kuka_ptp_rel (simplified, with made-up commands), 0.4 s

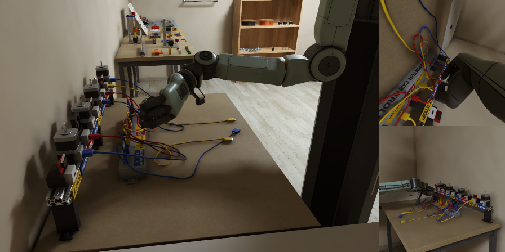R joints 32 -4 98 62 -55 -147, 608 -151 99, 85 -35 -39, 36 93 -3, 6, tips 22 38 128, 24 75 131, 8 52 89, -13 48 80. Torso joints 717. Base. Camera 834 571 434, -42 -80 -43, -88 47 -1

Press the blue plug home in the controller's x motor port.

PTP_REL {A1 -0.35, A2 -0.58, A3 1.05, A4 -0.42, A5 0.11, A6 0.66}
GRIP(6.3)
